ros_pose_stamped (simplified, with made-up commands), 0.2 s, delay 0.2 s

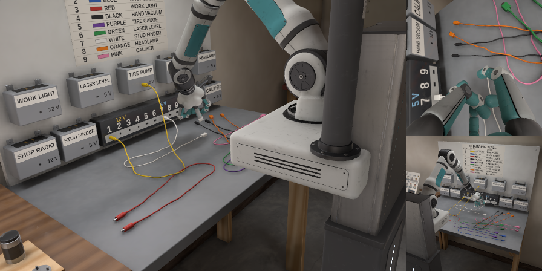R 623 -209 116, 23 -59 -77, -22 74 -63, 39, tips 0 28 100, 21 -7 147, 16 22 108, -16 22 108, -21 -7 147. Base. Camera -252 795 526, 60 -71 -36, -77 -63 -5
pose: {position: {x: 0.6227, y: -0.2092, z: 0.1161}, orientation: {x: -0.145, y: 0.930, z: -0.328, w: 0.075}}
gripper: {position: 0.0386}
thumb: {thumb_x: 0.0000, thumb_y: 0.0279, thumb_z: 0.0996}
index: {index_x: 0.0213, index_y: -0.0066, index_z: 0.1467}
middle: {middle_x: 0.0161, middle_y: 0.0217, middle_z: 0.1079}
ring: {ring_x: -0.0160, ring_y: 0.0217, ring_z: 0.1080}
little: {little_x: -0.0214, little_y: -0.0067, little_z: 0.1468}
base: {forward: 0.0000, left: 0.0000, turn_left: 0.000}

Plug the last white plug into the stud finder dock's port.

pose: {position: {x: 0.6215, y: -0.2039, z: 0.1117}, orientation: {x: -0.015, y: 0.952, z: -0.305, w: 0.015}}
gripper: {position: 0.0383}
index: {index_x: 0.0215, index_y: -0.0060, index_z: 0.1466}
middle: {middle_x: 0.0160, middle_y: 0.0216, middle_z: 0.1077}
ring: {ring_x: -0.0160, ring_y: 0.0219, ring_z: 0.1088}
little: {little_x: -0.0213, little_y: -0.0068, little_z: 0.1469}
